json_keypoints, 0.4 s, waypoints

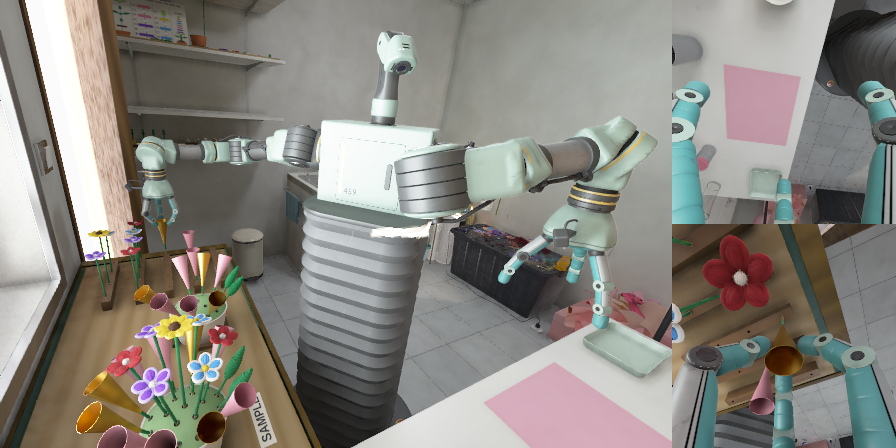R 126 -709 171, 0 0 -100, -100 7 0, 31, tips 0 -24 146, 21 12 146, -20 12 146. L 254 400 326, 0 0 -100, 0 -100 0, 142, tips 0 82 147, 71 -41 147, -71 -41 147. Base. Camera 837 201 591, -87 -33 -36, -38 92 8
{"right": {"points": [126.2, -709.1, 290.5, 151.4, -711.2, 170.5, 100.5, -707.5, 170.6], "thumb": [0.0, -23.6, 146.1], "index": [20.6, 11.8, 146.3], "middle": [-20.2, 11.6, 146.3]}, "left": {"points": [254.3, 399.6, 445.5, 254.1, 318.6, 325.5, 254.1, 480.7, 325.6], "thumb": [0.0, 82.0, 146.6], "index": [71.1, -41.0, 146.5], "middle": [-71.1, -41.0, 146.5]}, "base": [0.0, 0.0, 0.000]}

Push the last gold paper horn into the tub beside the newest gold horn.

{"right": {"points": [181.4, -685.7, 344.3, 189.1, -679.3, 223.4, 153.3, -674.4, 226.8], "thumb": [0.0, -21.5, 145.3], "index": [17.4, 10.3, 145.3], "middle": [-17.0, 9.9, 145.3]}, "left": {"points": [253.7, 400.1, 445.5, 253.6, 319.0, 325.5, 253.6, 481.1, 325.4]}, "base": [0.1, 0.0, 0.000]}
